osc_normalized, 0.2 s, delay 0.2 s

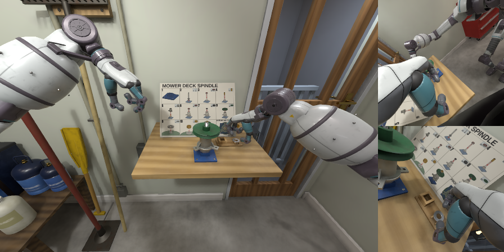R 791 -269 30, 2 1 -100, 88 48 3, 26, tips 24 26 133, 25 91 135, 9 54 93. L 696 187 219, 1 0 -100, 28 96 0, 24, tips 24 -28 133, 25 -89 135, 9 -54 93. Camera 268 -4 381, 88 -4 -47, -5 -100 0

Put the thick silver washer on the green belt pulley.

[-0.002, -0.002, -0.020, 0.000, 0.000, 0.000, 0.56, 0.000, 0.000, 0.000, 0.000, 0.000, 0.000, 0.000, 0.000, 0.000, 0.000, -0.001, 0.000, 0.000, 0.000, 0.000, 0.60, 0.000, 0.000, 0.000, 0.000, 0.000, 0.000, 0.000, 0.000, 0.000]
